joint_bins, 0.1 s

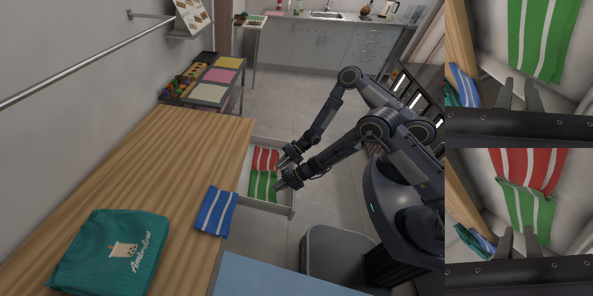R joints 28 61 12 106 -53 -23 -79, 539 -157 819, 58 50 -65, -75 0 -67, 17. L joints -41 78 -14 93 80 -37 44, 542 -8 820, 65 22 -73, -74 0 -67, 17. Torso joints 583. Base. Camera 623 625 1650, 21 -69 -69, -96 -29 0

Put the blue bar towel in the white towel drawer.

126 125 126 131 132 122 124 40 125 126 127 131 123 125 135 41 128 128 128 128
